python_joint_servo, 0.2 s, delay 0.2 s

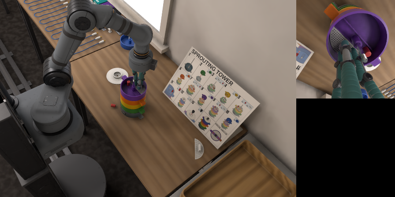R joints -50 76 20 105 -18 65 47, 468 -24 170, 0 0 -100, -100 0 0, 14. Torso joints 712. Base. Camera -21 -618 1092, 41 44 -80, 79 -61 8
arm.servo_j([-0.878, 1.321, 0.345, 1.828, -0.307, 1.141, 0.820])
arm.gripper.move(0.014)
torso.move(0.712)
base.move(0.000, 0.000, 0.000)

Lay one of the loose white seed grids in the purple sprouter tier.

arm.servo_j([-0.882, 1.318, 0.349, 1.828, -0.315, 1.134, 0.834])
arm.gripper.move(0.024)
